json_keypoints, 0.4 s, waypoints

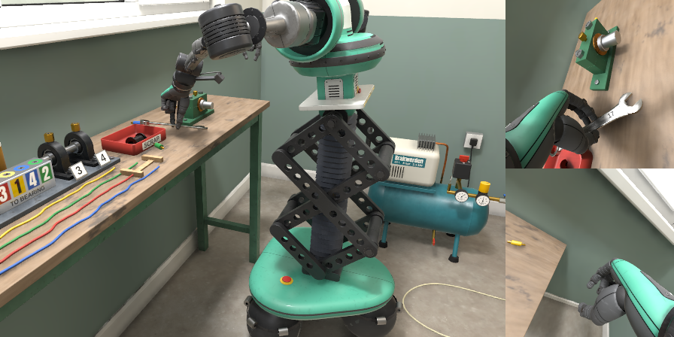R 418 -348 966, 6 -1 -100, 98 -17 6, 17, tips 15 24 125, 15 69 125, 6 44 75, -10 40 66, -21 39 60. L 440 229 835, 11 17 -98, -71 71 4, 13, tips 15 -33 124, 24 -60 125, 6 -61 125, -10 -42 57, -22 -41 52. Base. Camera -233 1300 1227, 33 -85 -40, -93 -36 1
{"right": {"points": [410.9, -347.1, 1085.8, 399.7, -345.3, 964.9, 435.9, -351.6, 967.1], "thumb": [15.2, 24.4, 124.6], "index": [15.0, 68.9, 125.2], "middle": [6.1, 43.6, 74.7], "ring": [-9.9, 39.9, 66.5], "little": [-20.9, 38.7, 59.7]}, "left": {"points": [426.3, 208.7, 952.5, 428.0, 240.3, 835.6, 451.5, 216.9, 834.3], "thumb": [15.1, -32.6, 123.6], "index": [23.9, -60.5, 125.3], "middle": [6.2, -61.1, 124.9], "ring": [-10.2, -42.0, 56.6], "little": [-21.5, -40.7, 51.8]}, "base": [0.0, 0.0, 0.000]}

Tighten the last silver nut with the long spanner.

{"right": {"points": [410.7, -347.3, 1085.7, 399.6, -345.5, 964.9, 435.7, -351.8, 967.0], "thumb": [15.3, 24.5, 123.8], "index": [14.7, 69.1, 125.2], "middle": [6.0, 43.6, 74.7], "ring": [-9.9, 40.0, 66.6], "little": [-21.4, 38.7, 59.5]}, "left": {"points": [427.0, 209.4, 956.6, 432.8, 235.6, 839.2, 446.9, 221.5, 838.4], "thumb": [17.1, -46.3, 119.1], "index": [22.7, -53.3, 123.1], "middle": [6.4, -54.9, 122.3], "ring": [-10.5, -42.3, 56.4], "little": [-21.5, -41.7, 50.8]}, "base": [0.0, -0.1, 0.000]}
